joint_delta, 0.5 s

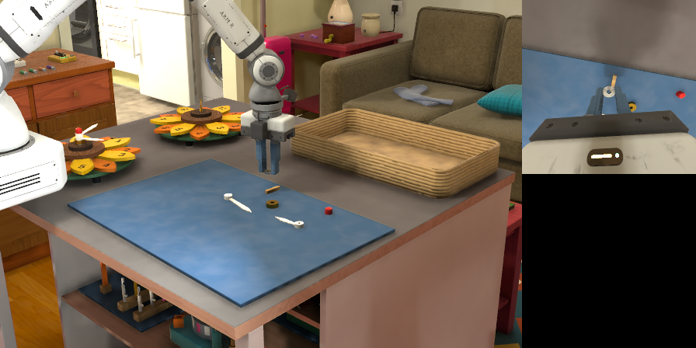R joints 38 47 96 -1 36 -49, 507 -356 63, 0 -1 -100, 19 -98 1, 21. Torso joints 546. Base. Camera -577 -1378 625, 67 65 -36, 69 -73 -2

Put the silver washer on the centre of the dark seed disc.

R402424530500548598479
